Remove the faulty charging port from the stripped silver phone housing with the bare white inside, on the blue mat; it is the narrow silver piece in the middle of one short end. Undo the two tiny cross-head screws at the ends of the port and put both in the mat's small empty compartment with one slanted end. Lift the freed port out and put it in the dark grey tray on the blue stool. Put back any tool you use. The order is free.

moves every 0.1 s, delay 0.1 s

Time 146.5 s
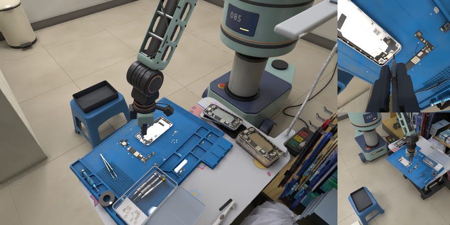C546 R471658375490599497529500404010e521527421

R500502501500453499500
R500503501500453500500
R500503501500453500500
R500502501500453500500
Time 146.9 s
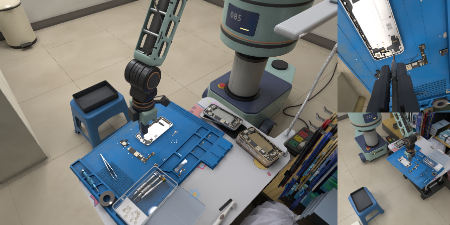C546 R471658375493599493570500429010e516526426

R500502501500455500500
R500502501500466500500
hold
hold
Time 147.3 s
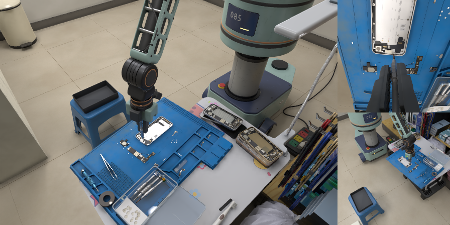C546 R471658375496599491592500462010e511527431

hold
hold
hold
R501502501500487499500
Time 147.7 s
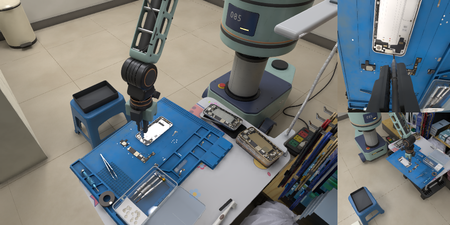C546 R471658375496599491593501464010e511527431

R500502501500475499500
R500502501500464499500
R500502501501459500500
R500502500501458500500
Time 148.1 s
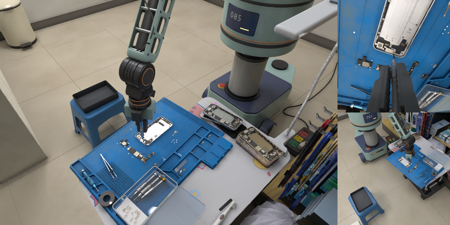C546 R471658376499599490600500492010e508529435

R500502500500457500500
R500502500500457499500
R500502500500457499500
R500502500500457500500
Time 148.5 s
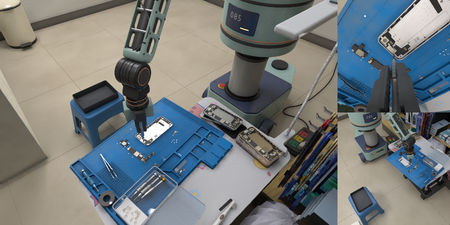C546 R470658375503600491593500536010e506533439

R499502500500457500500
R499502500500456500500
R499502500500456500500
R500502499500456500500
